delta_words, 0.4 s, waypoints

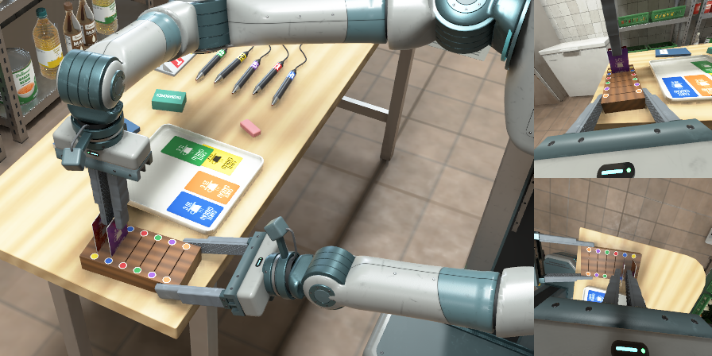R -204 830 767, 1 100 0, -94 1 35, 13. L -107 908 732, -88 34 33, 35 0 94, 88. Camera 1789, 2 69 72, 100 -4 0

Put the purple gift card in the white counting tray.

R right 1 down 11 tipaway 0 L right 0 tipaway 0 close 10
